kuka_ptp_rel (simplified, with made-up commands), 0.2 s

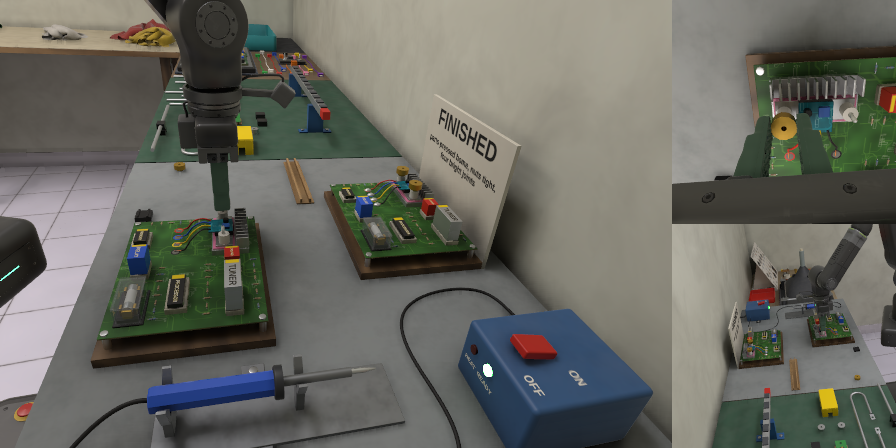R joints -37 34 107 0 39 -164, 410 185 79, 0 0 -100, 37 -93 0, 21. Torso joints 428. Base. Camera 613 -329 361, -7 86 -51, 99 12 7

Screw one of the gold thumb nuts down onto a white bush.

PTP_REL {A1 0.05, A2 0.43, A3 0.00, A4 0.17, A5 -0.35, A6 17.01}
GRIP(0.3)
